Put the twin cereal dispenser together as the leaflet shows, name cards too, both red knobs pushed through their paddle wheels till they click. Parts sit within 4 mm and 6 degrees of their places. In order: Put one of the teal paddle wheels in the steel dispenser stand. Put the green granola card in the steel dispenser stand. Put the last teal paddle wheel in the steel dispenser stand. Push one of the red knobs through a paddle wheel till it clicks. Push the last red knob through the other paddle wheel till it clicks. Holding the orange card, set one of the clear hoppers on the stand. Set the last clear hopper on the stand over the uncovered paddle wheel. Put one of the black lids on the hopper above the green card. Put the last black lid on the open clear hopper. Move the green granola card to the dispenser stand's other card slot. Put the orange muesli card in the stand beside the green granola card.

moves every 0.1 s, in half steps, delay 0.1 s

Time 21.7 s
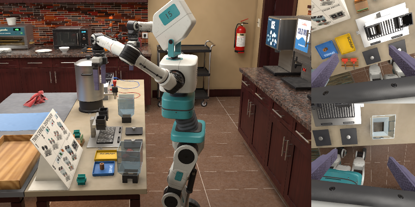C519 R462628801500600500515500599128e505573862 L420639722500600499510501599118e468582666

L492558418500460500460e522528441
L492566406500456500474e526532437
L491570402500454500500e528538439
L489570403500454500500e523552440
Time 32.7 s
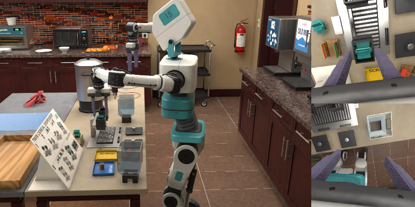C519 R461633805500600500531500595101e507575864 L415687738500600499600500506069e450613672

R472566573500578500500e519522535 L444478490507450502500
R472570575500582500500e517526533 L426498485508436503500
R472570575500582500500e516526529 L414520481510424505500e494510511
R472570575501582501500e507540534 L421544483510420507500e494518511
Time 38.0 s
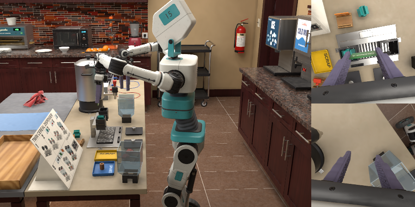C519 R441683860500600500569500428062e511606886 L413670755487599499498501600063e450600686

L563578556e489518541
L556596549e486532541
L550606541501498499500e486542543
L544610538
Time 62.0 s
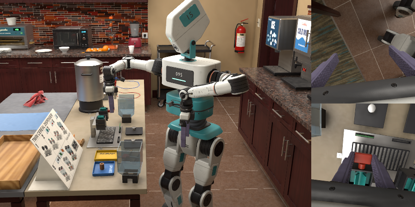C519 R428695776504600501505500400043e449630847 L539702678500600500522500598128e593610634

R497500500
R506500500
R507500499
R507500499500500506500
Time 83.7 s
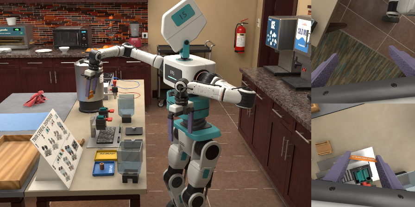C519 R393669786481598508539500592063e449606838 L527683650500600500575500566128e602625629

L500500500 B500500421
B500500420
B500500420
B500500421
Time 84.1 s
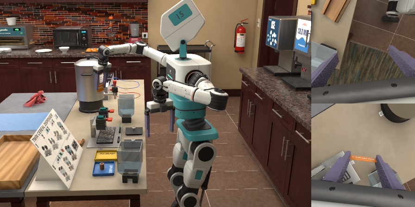C519 R405669825483598512560500580063e471606861 L501683660500600500589500545128e569625622

B500500422
B500500425
B500500430
B500500435
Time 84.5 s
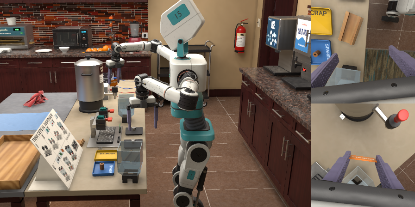C519 R424669859487598516577500563063e498606879 L479683676500600500597500522128e536625622

B500500440
B500500446
B500500453
R499500499 B500500461
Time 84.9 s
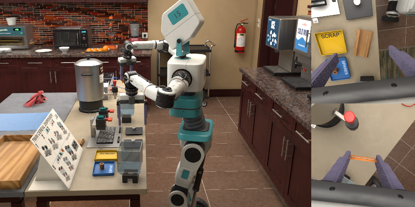C519 R444669881490598518587500549063e521606887 L466683691500600500600500505128e510625629

B500500469
L501500499 B500500477
R499500499 L501500499500498500500 B500500485
R497500497501498499500 L500500497
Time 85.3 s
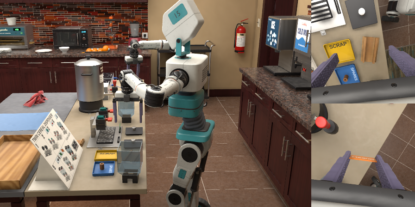C519 R455669890491598519591500541063e534606890 L460683699500600500600500496128e498625634

hold
R500500500500500500500
hold
hold
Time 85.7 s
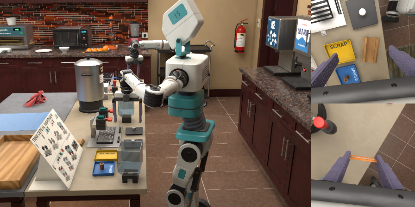C519 R455669890492598519591500541063e534606890 L460683699500600500600500496128e497625634

hold
hold
L502500487
L504498469
L508498441
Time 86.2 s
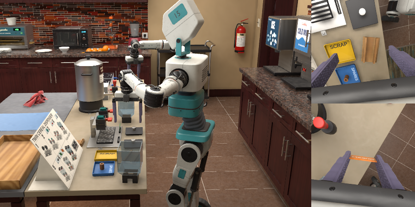C519 R455669890492598519591500541063e535606890 L460683698500600500600500496128e498626634

L510496414
L512496393
L516496379e597536492
L516496373e598506493
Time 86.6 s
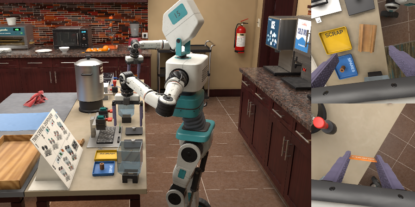C519 R455669890492598519591500541063e535606890 L462682681500600501600500496128e514637631

L517494372497502500500e595480496
L517494372e585462500
L516494373e571448502
L512494384e552442503
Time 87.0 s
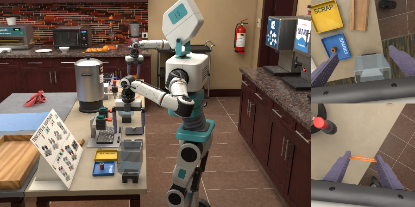C519 R455669890492598519591500541063e535606890 L466681653500600501600500495128e534634630

L509494401e534444507
L505496429e517464503
L504498458
L501500480
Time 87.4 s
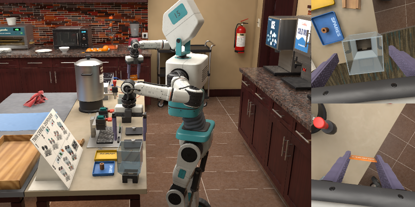C519 R455668890492598519591500541063e535606890 L468679632501600501600499495128e542624631

hold
L499500501499500501500
hold
L500500500
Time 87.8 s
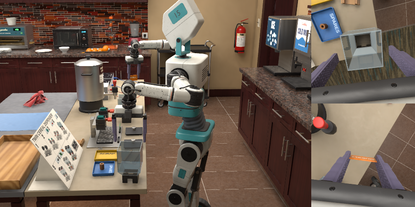C519 R455669890492598519591500541063e535606890 L468679630500600500600500495128e543624631

L500504500
L499516496500502500500
L499534493
L499558493500502500500
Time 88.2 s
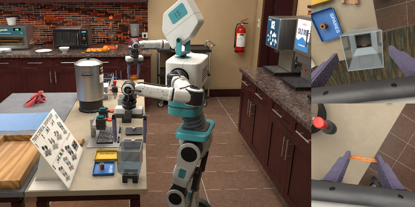C519 R455669890492598519591500541063e535606890 L468681629500600500600500495128e543624631

L500576497
L500584500
L500584500e496512498
L500574500e494516497
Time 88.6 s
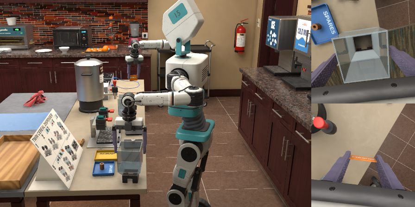C519 R455669890492598519591500541063e535606890 L468697629500600500600500494128e543624631

L500560500
L500540500
L500524500
L500510500
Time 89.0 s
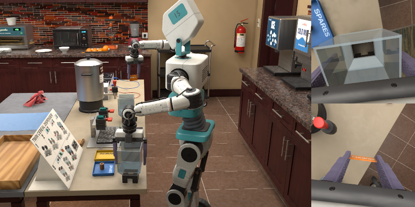C519 R455669890492598519591500541063e535606890 L468710628500600500600500494128e542626631

hold
L500500500
hold
L500500500500500500474
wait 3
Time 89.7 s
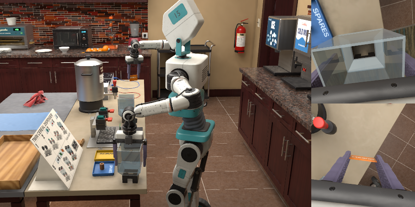C519 R455669890492598519591500541063e535606890 L468711628500600500600500494128e541626630

hold
hold
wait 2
L500492500
L500482500
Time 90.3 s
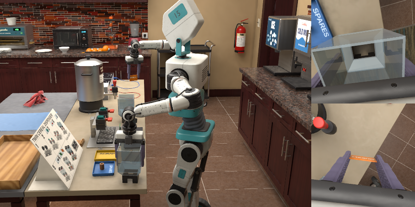C519 R455669890492598519591500541063e535606890 L468711628500600500600500494110e541626630

L497464506500498500500
L494448514500494500500
L485436531500486500500
L474432551500476500500e477500496
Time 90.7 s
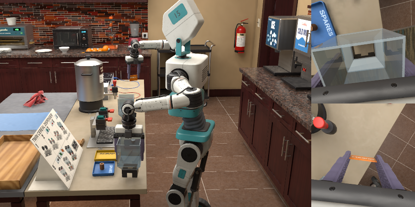C519 R455669890492598519591500541063e535606890 L467703631500600500600500497110e542625631

L462436574500466500500e458504493
L456440590501460499500e441504492
L451440597501456499500e425502493
L450442599500456500500
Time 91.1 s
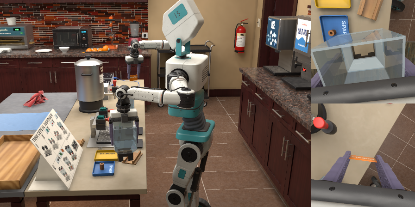C519 R455669890492598519591500541063e535606890 L459689648500600500597500524110e534625629

L450446602501456501500
L453448602503454500500
L451448600501454499500
L448450603501454499500
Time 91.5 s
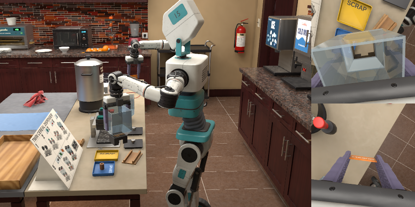C519 R455669890492598519591500541063e535606890 L448676670500600500583500556110e513625630

L447454604501454501500
L447456604501454501500
L448458606501454501500e396482561
L448462606500454500500e400476572
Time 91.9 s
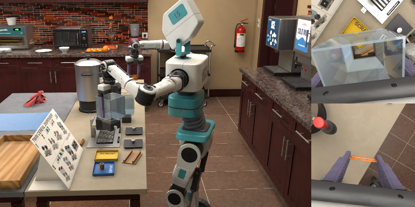C519 R455669890492598519591500541063e535606890 L437666693500600500559500581110e487625639

L447466607501454501500e408480577
L447474610501456501500e419478581
L447486610501456501500e430464587
L448496606501456501500e445460584
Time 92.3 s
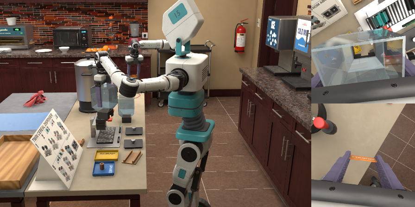C519 R455668890492598519591500541063e535606890 L425660717501600500528500596110e466619656

L454508592501460501500e456474576
L462518574501466501500e470492558
L474522546501476501500e482502536
L486520524501486501500e492504515
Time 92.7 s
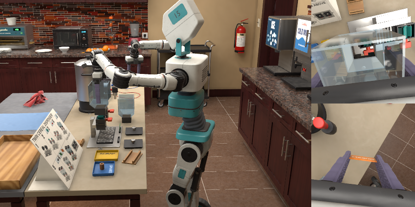C519 R455669890492598519591500541063e535606890 L416662736501600500500500600110e456614674

L495512510501494501500
hold
L500498500
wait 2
L500502500
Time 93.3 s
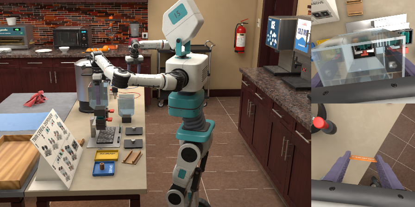C519 R455669890492598519591500541063e535606890 L415665738500600500496500600110e455614676

L500508500
L501514499
L501520499
L501526499
